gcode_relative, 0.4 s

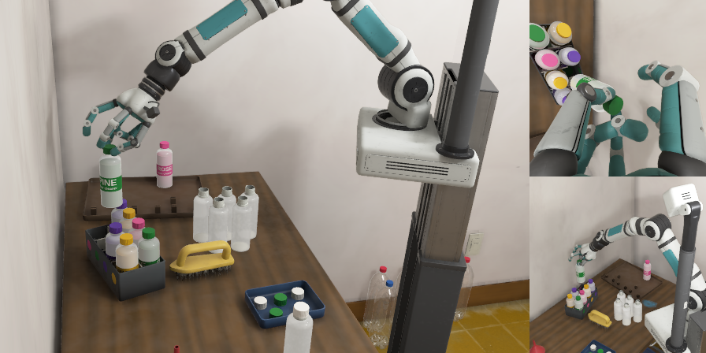R 740 335 325, 47 48 -74, 87 -42 28, 50, tips 0 -19 147, 55 -17 147, 34 46 146, -15 17 148, 20 6 93. Base. Camera 226 1565 854, 11 -90 -41, -99 -15 6

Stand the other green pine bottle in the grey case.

G91 G1 X3.2 Y20.5 Z-28.3 A-0.2 B-0.3 C1.5 S35.2
